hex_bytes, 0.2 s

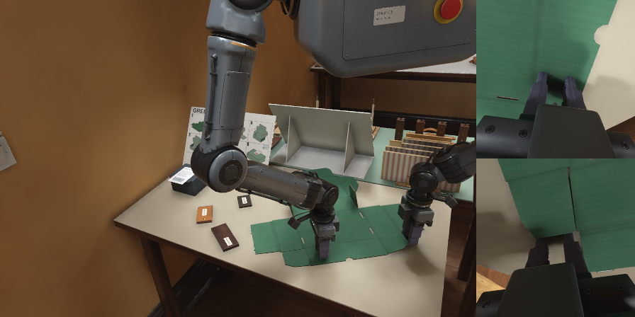R 438 767 806, -7 100 -3, -7 2 100, 25. L 168 770 784, 0 100 0, 7 0 -100, 25. Base. Camera 1565, -5 48 88, 99 11 0

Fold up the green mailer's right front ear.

84B7FC77C7E29337F6BC9800800800800800800BC0800800800
